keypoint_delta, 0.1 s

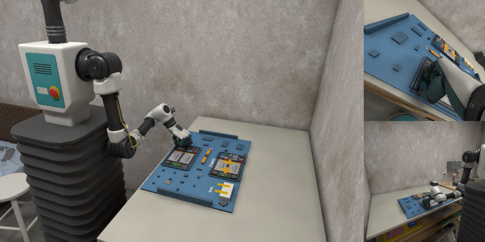R 7 668 1171, 1 100 4, 94 0 -34, 7, tips 17 31 107, 18 61 108, 7 45 63, -10 42 56, -22 42 51. Base. Camera 682, 0 40 91, 100 0 0

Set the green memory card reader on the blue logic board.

R500500500496500502504500498t500497500i500503500m500500500r500500500l501499501 B500500500
